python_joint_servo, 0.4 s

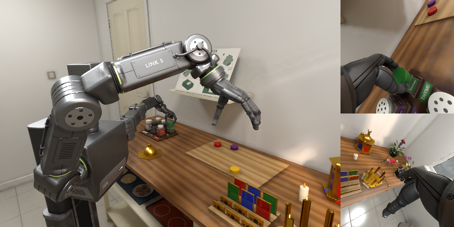R joints 151 15 -130 65 126 -73 36, 568 -107 1299, 0 0 -100, 100 0 0, 81, tips 13 -10 103, 18 89 104, 3 90 105, -11 90 102, -24 88 86. L joints 94 108 -90 26 119 -71 -61, 114 836 950, 1 -1 -100, -90 -44 -1, 39, tips 20 -11 104, 19 -63 105, 5 -62 105, -8 -35 48, -18 -34 44. Torso joints 670. Base. Camera 570 -663 1491, -28 92 -29, 96 28 -5
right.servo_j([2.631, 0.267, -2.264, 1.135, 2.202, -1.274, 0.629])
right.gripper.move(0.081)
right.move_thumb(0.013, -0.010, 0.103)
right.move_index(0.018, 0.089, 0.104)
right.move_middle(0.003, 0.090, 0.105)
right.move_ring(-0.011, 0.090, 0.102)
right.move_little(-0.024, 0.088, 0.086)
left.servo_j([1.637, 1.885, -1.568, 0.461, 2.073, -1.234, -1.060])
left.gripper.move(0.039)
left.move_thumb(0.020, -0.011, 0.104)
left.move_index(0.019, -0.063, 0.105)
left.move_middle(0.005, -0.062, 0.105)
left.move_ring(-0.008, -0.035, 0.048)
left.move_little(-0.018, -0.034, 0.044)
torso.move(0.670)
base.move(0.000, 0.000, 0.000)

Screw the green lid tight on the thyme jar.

right.servo_j([2.629, 0.265, -2.264, 1.132, 2.202, -1.275, 0.628])
left.servo_j([1.619, 1.933, -1.576, 0.568, 2.053, -1.171, -0.955])
left.gripper.move(0.024)
left.move_thumb(0.008, -0.034, 0.099)
left.move_index(0.019, -0.053, 0.104)
left.move_middle(0.005, -0.053, 0.103)
left.move_ring(-0.008, -0.035, 0.047)
left.move_little(-0.018, -0.035, 0.043)
